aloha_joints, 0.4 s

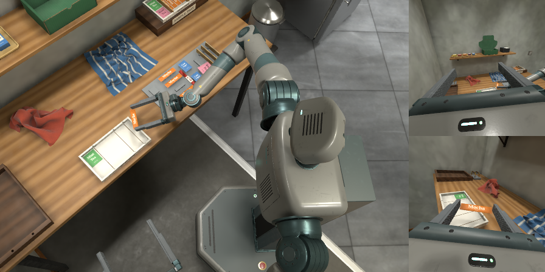R joints -2 66 -40 116 -48 -30 -75, 572 -377 122, 94 20 -28, 21 -98 0, 98. L joints 37 48 4 133 -85 60 7, 526 196 589, 51 -85 -7, -85 -52 11, 128. Torso joints 879. Base. Camera 409 314 1496, -9 -40 -91, -100 4 8
[0.651, 0.838, 0.063, 2.325, -1.490, 1.054, 0.120, 1.00, -0.030, 1.149, -0.697, 2.029, -0.834, -0.521, -1.313, 0.77, 0.879, 0.000, 0.000, 0.000]

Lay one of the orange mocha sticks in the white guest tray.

[0.650, 0.838, 0.064, 2.326, -1.489, 1.053, 0.120, 1.00, 0.435, 1.138, -1.061, 1.873, -0.499, -0.217, -1.573, 0.75, 0.879, 0.000, 0.000, 0.000]
